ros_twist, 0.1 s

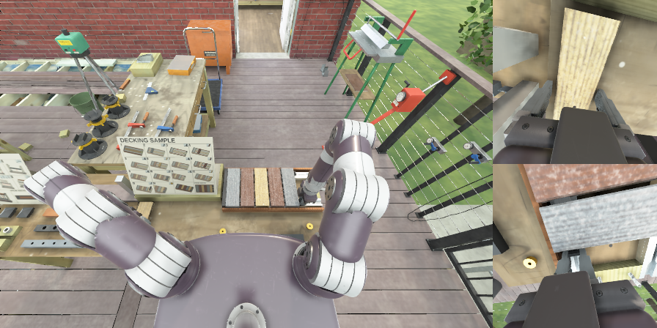R 371 -281 53, 0 0 -100, 100 1 0, 19. L 260 513 24, 0 -1 -100, 1 -100 1, 84. Base. Head 0 55. Camera 11 1 881, 58 0 -82, 0 -100 0

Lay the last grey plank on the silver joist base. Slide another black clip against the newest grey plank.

right_twist: {linear: {x: 0.001, y: 0.009, z: 0.000}, angular: {x: 0.00, y: 0.00, z: 0.00}}
right_gripper: {position: 0.000}
left_twist: {linear: {x: 0.002, y: 0.000, z: -0.010}, angular: {x: 0.00, y: 0.00, z: 0.00}}
left_gripper: {position: 0.084}
cmd_vel: {linear: {x: 0.000, y: 0.000}, angular: {z: 0.00}}
head: {pan: 0.00, tilt: 0.00}
